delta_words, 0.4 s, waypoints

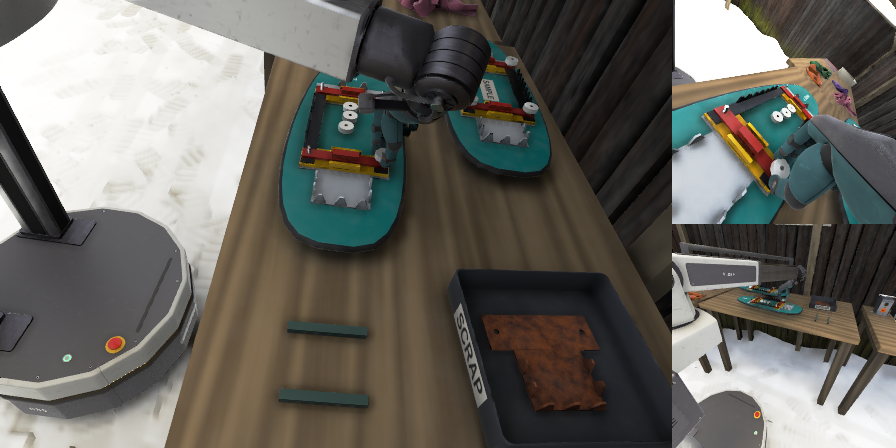R 118 416 547, 0 100 0, -15 0 99, 19, tips 14 28 122, 23 62 123, 6 63 123, -8 29 64, -17 31 56. Base. Camera 1338, 8 73 68, 99 -10 0

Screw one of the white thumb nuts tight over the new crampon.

R right 1 down 1 away 1 cw 34 close 15t502513496i499496499m500491497r499500500l500500500 B500500500
